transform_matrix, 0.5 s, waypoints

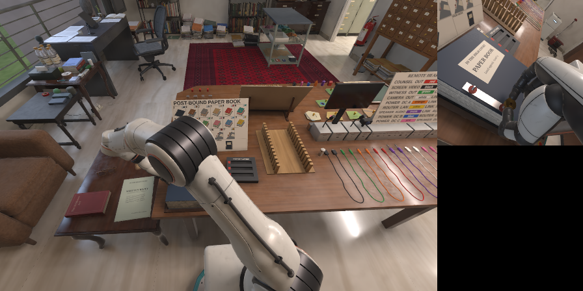R 488 334 98, 0 0 -100, -4 -100 0, 8, tips 25 45 154, 25 85 155, 9 64 89, -14 61 79, -31 60 72. Base. Camera 21 152 802, 68 -5 -73, -8 -100 0
matrix: 0.999 -0.044 -0.001 0.488 -0.044 -0.999 0.000 0.334 -0.001 0.000 -1.000 0.098; gripper: 0.008; thumb: 0.025 0.045 0.154; index: 0.025 0.085 0.155; middle: 0.009 0.064 0.089; ring: -0.014 0.061 0.079; little: -0.031 0.060 0.072
base: 0.000 0.000 0.000

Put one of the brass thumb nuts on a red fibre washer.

matrix: 0.999 -0.038 0.001 0.488 -0.038 -0.999 0.000 0.334 0.001 0.000 -1.000 0.088; gripper: 0.000; thumb: 0.026 0.053 0.152; index: 0.026 0.078 0.152; ring: -0.015 0.061 0.079; little: -0.030 0.059 0.072
